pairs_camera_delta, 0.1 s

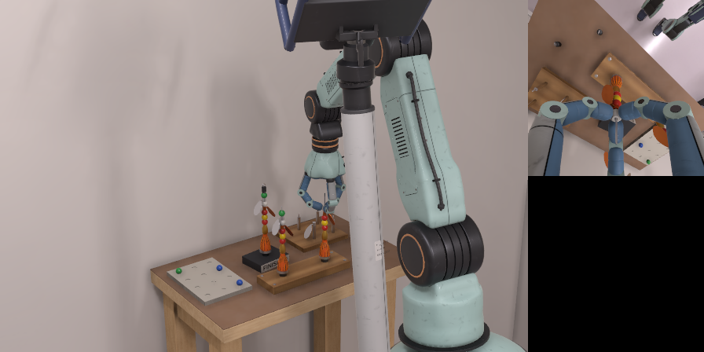R 140 79 1960, 2 93 36, -72 27 -64, 10, tips 0 -13 132, 11 6 132, -12 6 132. Base. Camera 937, -2 -93 -36

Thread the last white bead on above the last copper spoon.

position x=+0 y=+0 z=+0 grip=-10 thumb thumb_x=+0 thumb_y=+1 thumb_z=-1 index index_x=-2 index_y=-1 index_z=-1 middle middle_x=+1 middle_y=-2 middle_z=-1
